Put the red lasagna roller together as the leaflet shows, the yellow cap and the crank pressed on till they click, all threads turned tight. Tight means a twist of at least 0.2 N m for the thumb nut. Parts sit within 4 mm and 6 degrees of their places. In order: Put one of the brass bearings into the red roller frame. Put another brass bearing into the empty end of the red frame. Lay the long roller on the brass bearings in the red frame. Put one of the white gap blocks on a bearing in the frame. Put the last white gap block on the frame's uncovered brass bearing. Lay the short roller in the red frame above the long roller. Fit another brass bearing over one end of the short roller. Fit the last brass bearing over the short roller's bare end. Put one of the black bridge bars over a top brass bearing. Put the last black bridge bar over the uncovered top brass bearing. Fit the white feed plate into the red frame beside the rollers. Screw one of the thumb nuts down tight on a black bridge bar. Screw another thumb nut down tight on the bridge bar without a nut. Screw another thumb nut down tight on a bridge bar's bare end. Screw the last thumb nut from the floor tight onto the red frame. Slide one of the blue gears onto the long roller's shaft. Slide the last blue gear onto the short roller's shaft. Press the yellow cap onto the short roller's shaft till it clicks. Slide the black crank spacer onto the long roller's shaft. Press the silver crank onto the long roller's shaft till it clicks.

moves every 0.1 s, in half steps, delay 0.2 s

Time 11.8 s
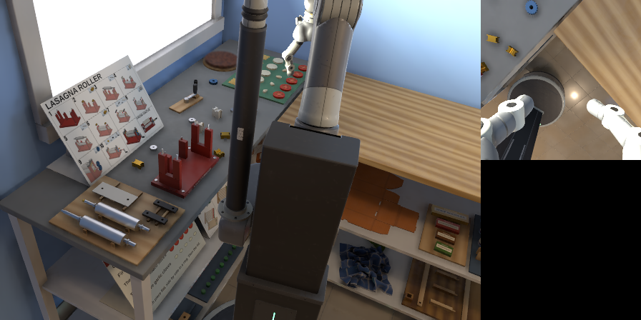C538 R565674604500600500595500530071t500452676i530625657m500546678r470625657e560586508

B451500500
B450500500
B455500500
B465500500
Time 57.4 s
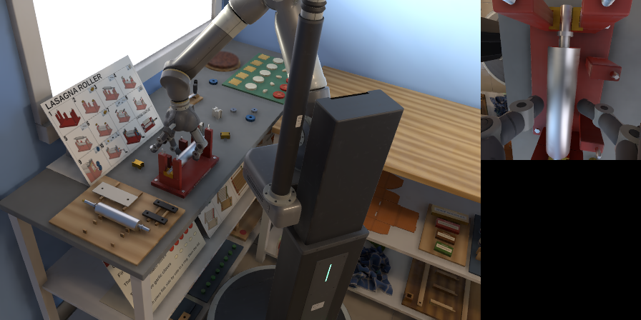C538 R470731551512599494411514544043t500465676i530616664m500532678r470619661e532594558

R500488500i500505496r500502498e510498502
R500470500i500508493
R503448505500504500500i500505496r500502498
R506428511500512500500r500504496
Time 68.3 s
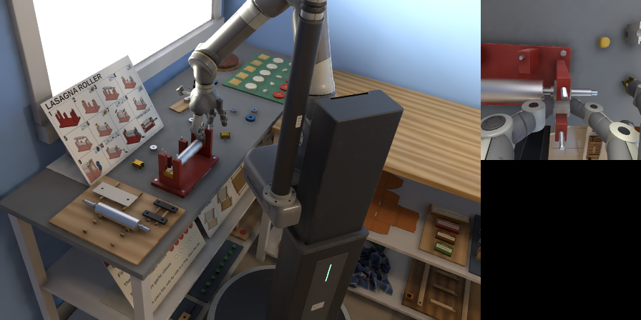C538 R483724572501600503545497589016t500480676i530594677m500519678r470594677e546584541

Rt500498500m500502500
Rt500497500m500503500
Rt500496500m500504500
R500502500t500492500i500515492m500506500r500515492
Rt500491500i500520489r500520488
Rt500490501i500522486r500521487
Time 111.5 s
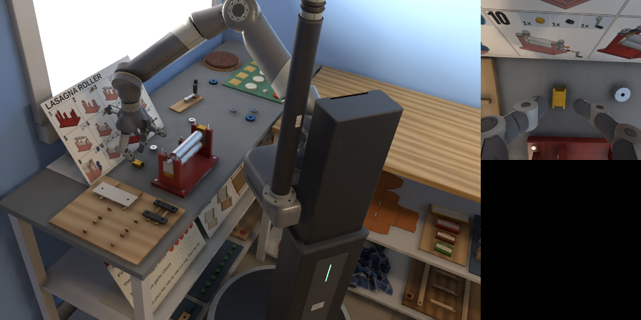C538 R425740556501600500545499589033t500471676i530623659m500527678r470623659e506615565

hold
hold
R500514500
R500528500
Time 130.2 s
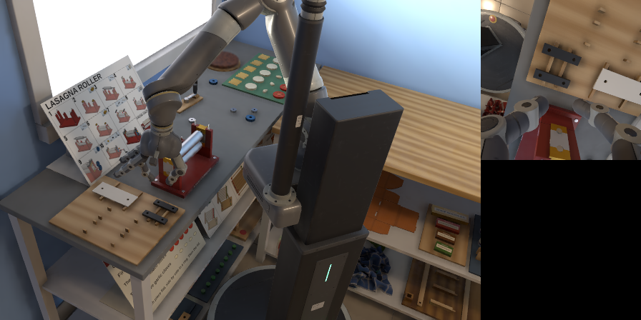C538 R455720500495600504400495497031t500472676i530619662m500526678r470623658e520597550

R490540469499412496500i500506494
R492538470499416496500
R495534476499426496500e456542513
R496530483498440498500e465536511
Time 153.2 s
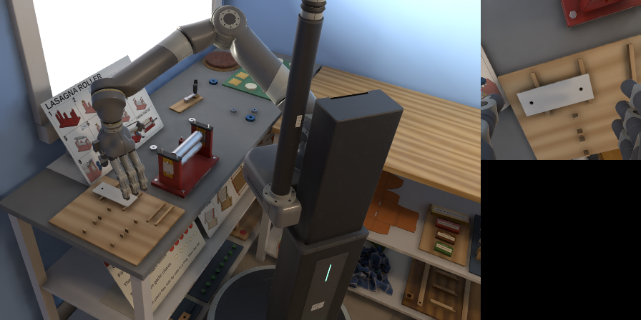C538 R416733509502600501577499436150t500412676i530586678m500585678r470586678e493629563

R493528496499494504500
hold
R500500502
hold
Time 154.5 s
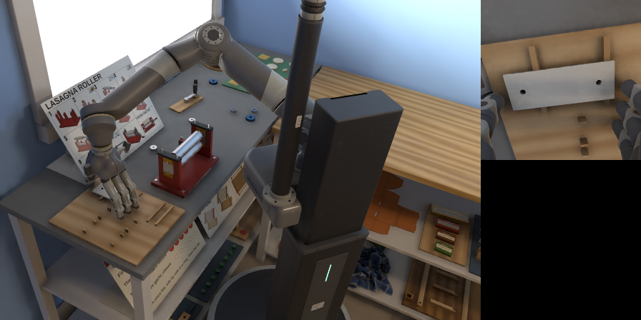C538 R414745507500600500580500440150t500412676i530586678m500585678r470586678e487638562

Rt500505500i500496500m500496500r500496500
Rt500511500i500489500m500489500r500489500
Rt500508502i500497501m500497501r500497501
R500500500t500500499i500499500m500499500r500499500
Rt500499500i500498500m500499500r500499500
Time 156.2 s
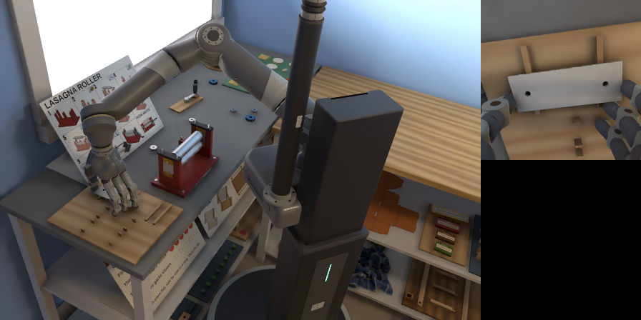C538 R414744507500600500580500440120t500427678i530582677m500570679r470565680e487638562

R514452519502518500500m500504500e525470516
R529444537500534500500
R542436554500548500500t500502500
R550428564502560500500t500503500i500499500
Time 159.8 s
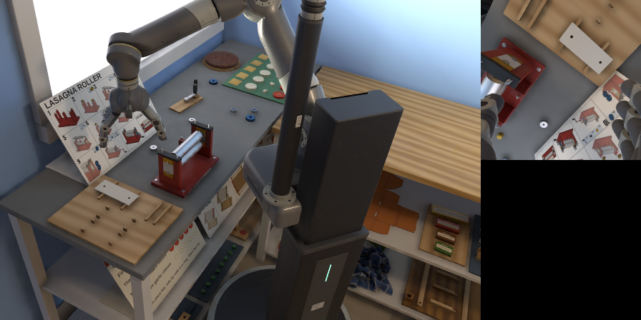C538 R428705528501600502400501501151t500412676i530586678m500586678r470586678e515604559

R479606475497566503500
R485606483497562503500
R489594485497554503500e461540502
R494572490499532504500e472532506
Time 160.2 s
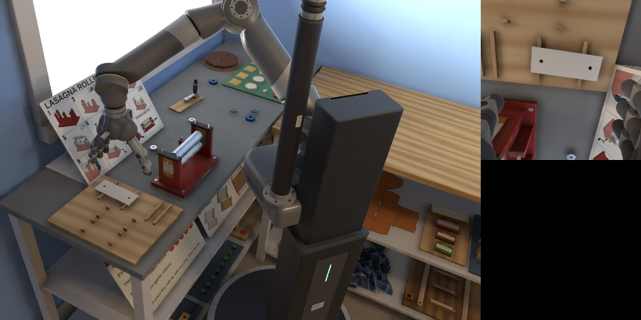C538 R422727521502600501413501550151t500412676i530586678m500586678r470586678e502613556

R498548500500512502500
R502524500
R502508502500500502500
hold
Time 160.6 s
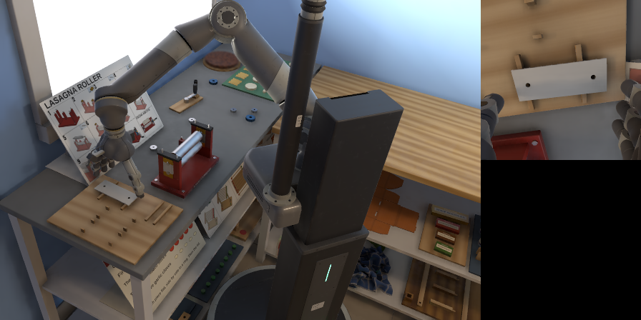C538 R421738519501600500422501563151t500412676i530586678m500586678r470586678e497619557

hold
R500514500
R500528500
R502530500
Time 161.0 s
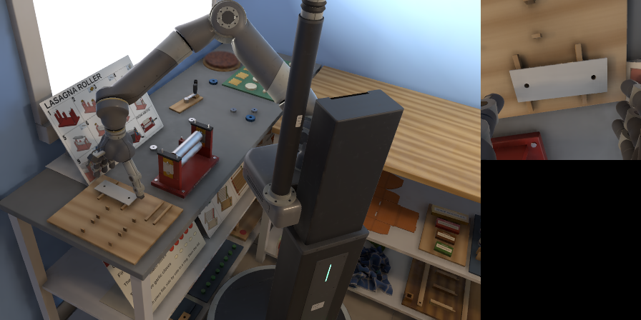C538 R421740520500600500422500563151t500412676i530586678m500586678r470586678e497619557

R502522500
R502512500
hold
hold
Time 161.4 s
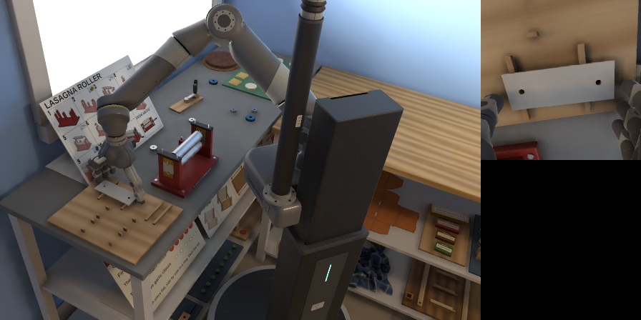C538 R421744520500600500422500563151t500412676i530586678m500586678r470586678e495621557

hold
Rt500509500i500492500m500491500r500491500
Rt500507501i500499500m500497501r500498501
Rt500513503i500495502m500493502r500494502
Rt500501500i500496500m500495500r500496500
Rt500500499i500497499m500497499r500497499
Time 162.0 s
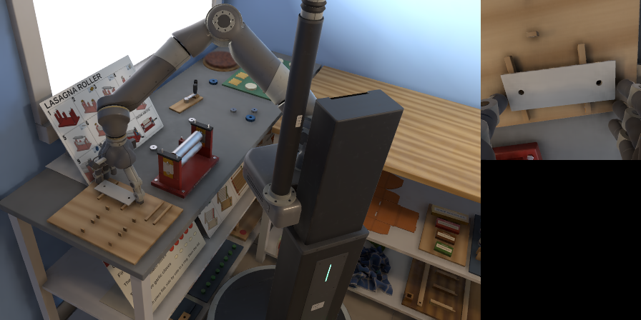C538 R421744520500600500422500563139t500418677i530582679m500581678r470582679e495621557

Rt500494498i500504499m500498499r500499499
Rt500499500i500501500
Rt500513502i500492501m500493501r500493501
Rt500527503i500484502m500487502r500487502
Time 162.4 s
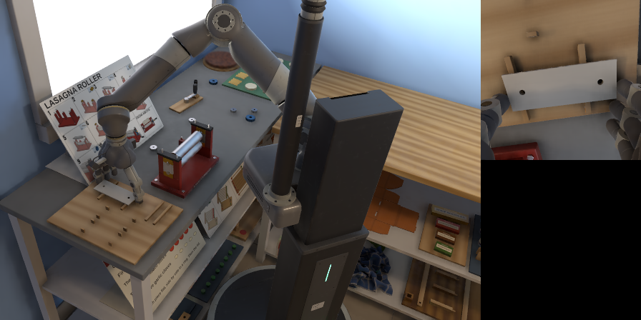C538 R421744520500600500422500563135t500417676i530582678m500576678r470578678e495621557

Rt500501499i500501500m500500499r500498500
Rt500506500i500492502m500498500r500499500
Rt500515502i500482504m500493501r500495501
Rt500525503i500480504m500488502r500490502
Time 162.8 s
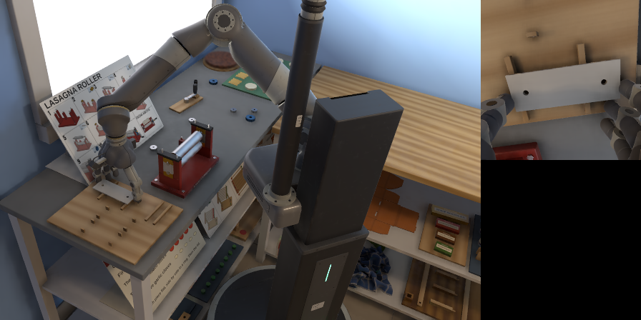C538 R421744520500600500422500563122t500425677i530582678m500570679r470570679e495621557

Rt500520502i500482503m500491501r500493501
Rt500516500i500484502m500496500r500497499
Rt500507499i500485502m500502499r500503498
Rt500500499i500488502m500508498r500507498
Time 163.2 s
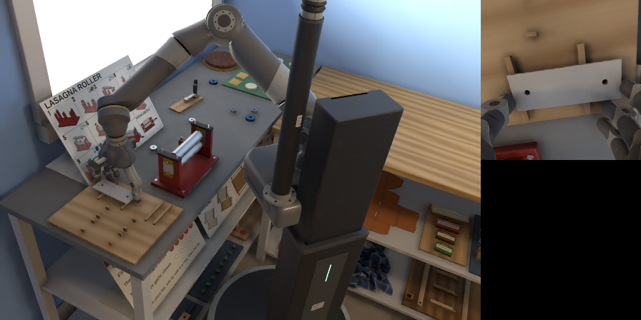C538 R421744520500600500422500563110t500430678i530584677m500563680r470563680e495621557

R500496500t500494499i500492502m500508499r500510499
R500484500
R500476500
R500474500
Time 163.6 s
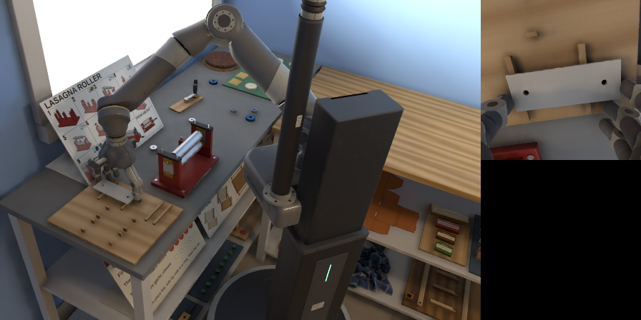C538 R421744520500600500422500563122t500424676i530581677m500570678r470571679e496620557

R500480500t500501500m500503500r500502500
Ri500497500m500504500
hold
Rt500499500
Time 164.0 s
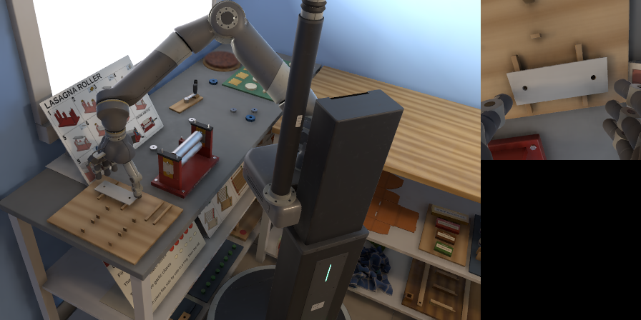C538 R421739520500600500422500563126t500424676i530575678m500574678r470574679e497618557

hold
R502500498502500500500t500491500i500509500m500509500r500509499
R503502497504498499500t500489500i500511500m500511500r500511499
R503506497506496499500
R500508498506496499500
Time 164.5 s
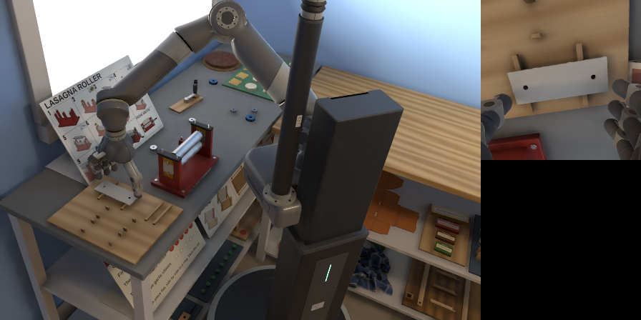C538 R421739519501600501422500562142t500416676i530582678m500582678r470581678e497618556

R500506498506498499500i500501500r500502500
R500506500r500501500
R500506500
R502508500
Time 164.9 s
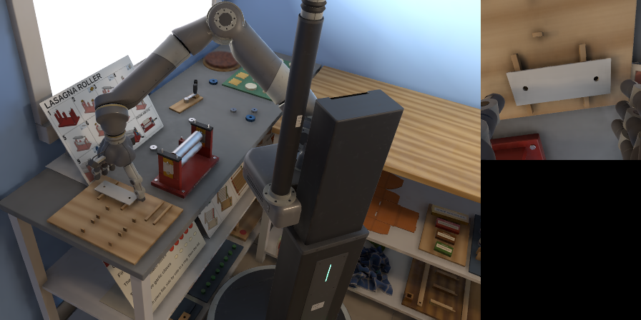C538 R421741519501600506421497561150t500412676i530586678m500586678r470586678e495619553

R502508500
R500510500
R500510500
R500510500
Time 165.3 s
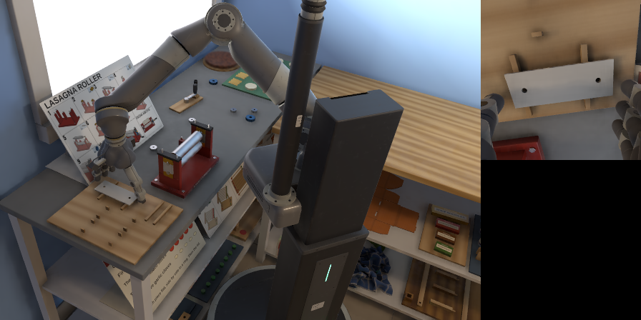C538 R422743519501600506421497561150t500412676i530586678m500585678r470586678e494619553

R500506500
R500504500
hold
hold
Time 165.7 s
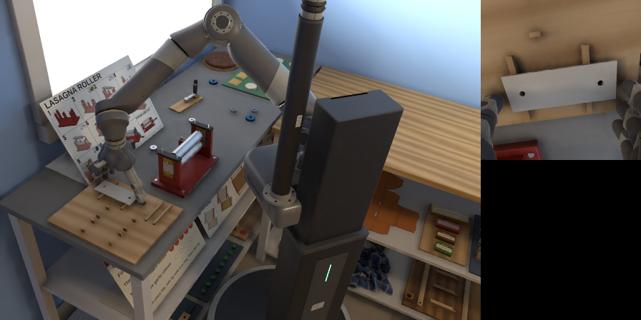C538 R421744519501600506421497561150t500412676i530586678m500585678r470586678e494620553

Rt500504500i500496500m500496500r500495500
Rt500511500i500489500m500489500r500489500
Rt500506502i500497501m500498501r500497501
Rt500516504i500494502m500495502r500494502
Rt500525504i500490502m500490502r500489502
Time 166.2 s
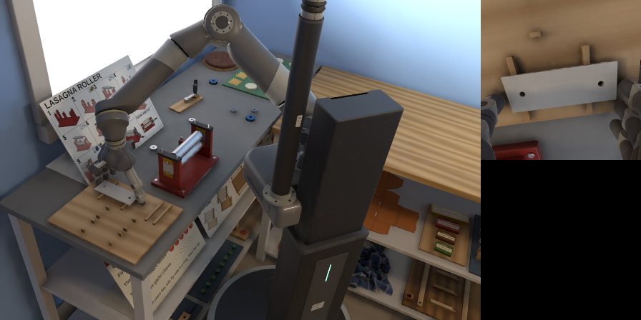C538 R422744519501600505421498561138t500417676i530578679m500578679r470578678e494620553

Rt500527503i500487502m500487502r500487502
Ri500488502
Ri500482502m500494500r500495500
Rt500519501i500479503r500496500
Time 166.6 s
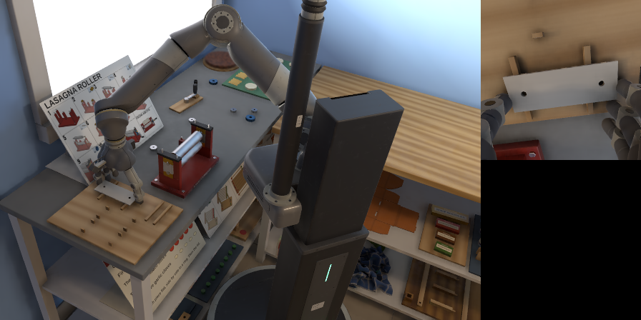C538 R422744519502600504421499561120t500426678i530581678m500569681r470568680e494621554

Rt500520501i500475503m500495500r500496500
Rt500520500i500478503m500496500r500496500
Rt500515500i500482502m500499499r500500499
Rt500509500i500485502m500503499r500504499
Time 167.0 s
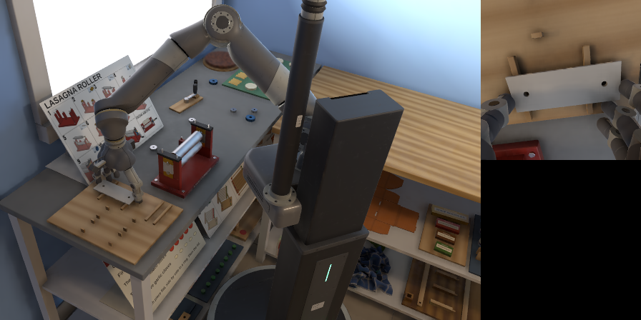C538 R422744519502600505421498561115t500427678i530582677m500565681r470563681e494621554

Rt500504500i500487502m500507498r500507499
R500500502t500501500i500489502m500509498r500508499
R502496500t500498500i500492502r500508499
R502492500t500499500
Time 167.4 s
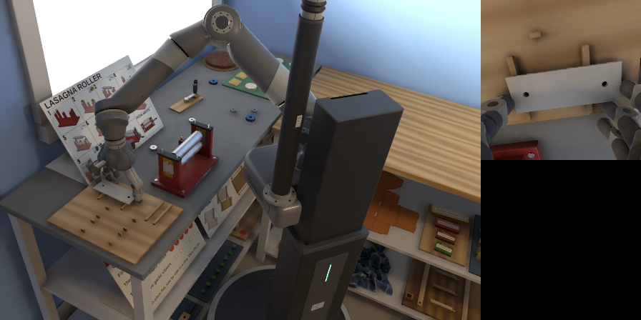C538 R421744519501600505421498561120t500426676i530581677m500569679r470567680e494621553

R500488500r500503499
R500486500
R500488500
R500492500
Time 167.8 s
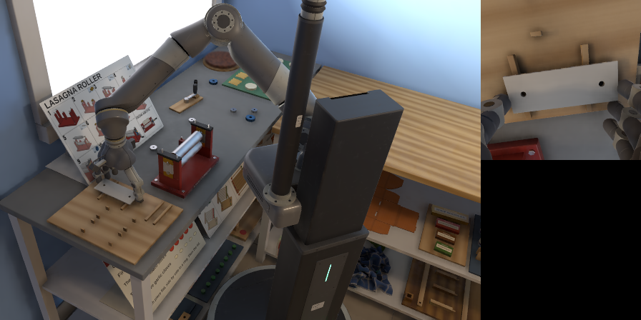C538 R422742519501600506421497561128t500422676i530579677m500574678r470573678e495619553

hold
Rt500503500i500494501r500499500
hold
R502496500
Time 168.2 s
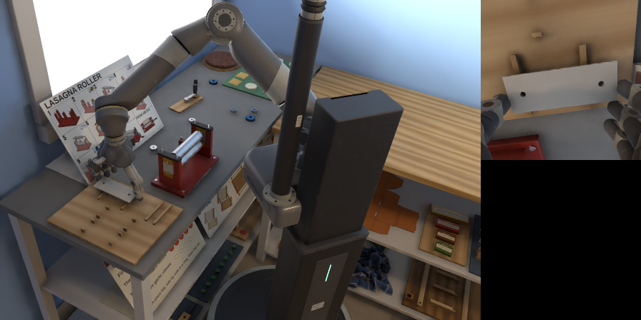C538 R421741519501600506421497561129t500422676i530579677m500574678r470573678e495618553

R502480502500496500500t500504501
R503460503498490500500m500499500e517486508
R509432508498472498500e532476515
R513410515497452497500
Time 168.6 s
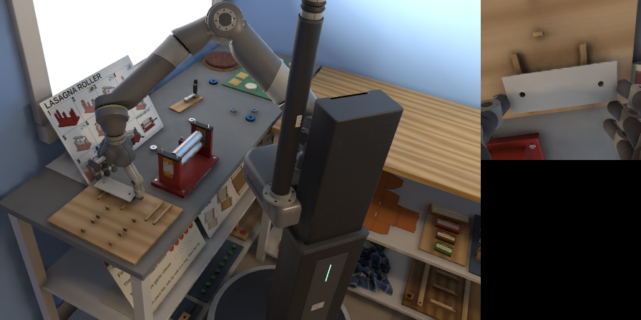C538 R422738519501600506419497559129t500421675i530578677m500574678r470573678e497616554

R514394519497440497500
R517390524497436495500m500501500
R524402532497432495500t500503501i500495501
R534422544495432495500e558474527
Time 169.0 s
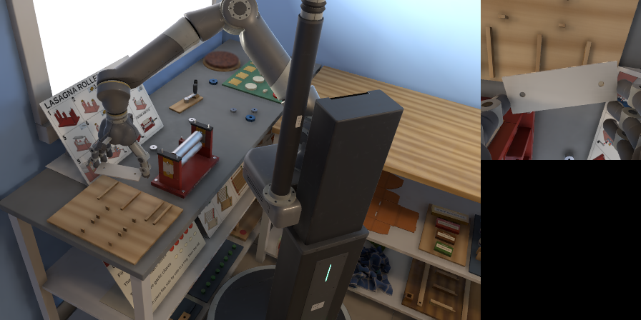C538 R424718523500600504403499525128t500422675i530578677m500573678r470573678e509607556

R551460568495432495500e563482542
R565494588497432497500e571488550
R572514593497432497500t500504501i500494501m500499500
R572522591495434497500t500505501
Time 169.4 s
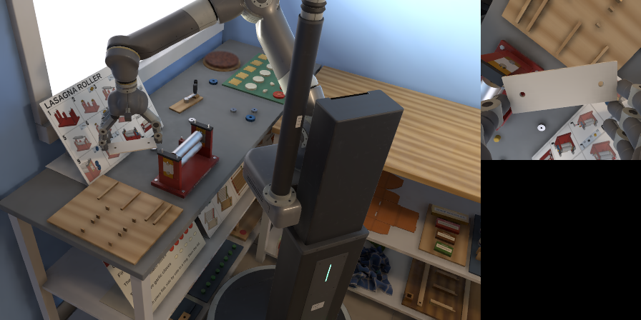C538 R434704535501600501404501472129t500421676i530578677m500574678r470573678e524602565

R566528584495436497500
R556536573497442497500
R539544549498462498500t500504500
R525552528500484498500i500495501m500501500e506522530
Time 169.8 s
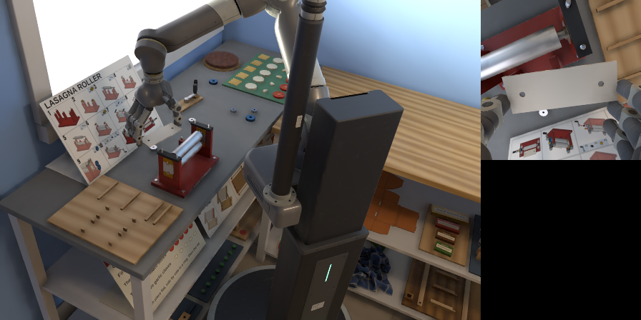C538 R449710554502600498430500429128t500422676i530578677m500573678r470573678e538603575

R509552514t500503500
R503544505500500500500t500503501
R500524500
Rt500503501r500501500
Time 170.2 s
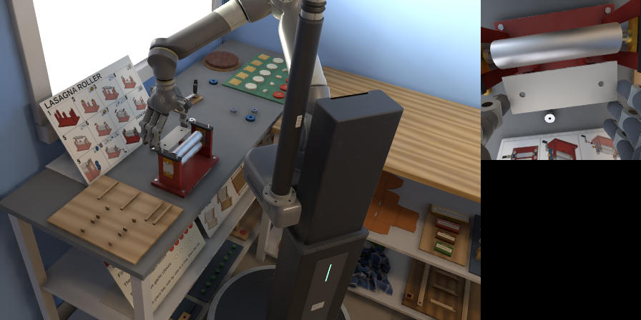C538 R453721560503600498440500420129t500422675i530578677m500574678r470573678e537608581

hold
hold
R500502498500500498500t500504501
R500506498499500496500r500499500
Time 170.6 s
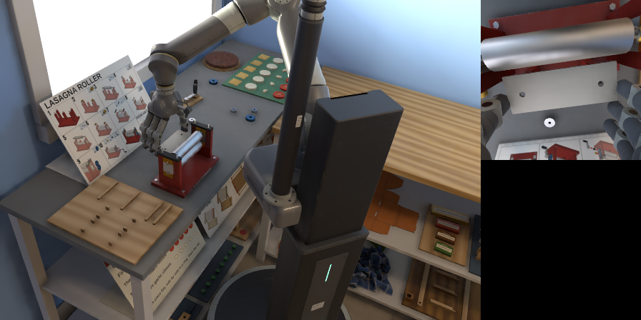C538 R453723560503600498439500420129t500421675i530578677m500574678r470573678e537608581

R498506500t500505501i500494501m500499500
R500504502
R502504500
R500506500t500504501
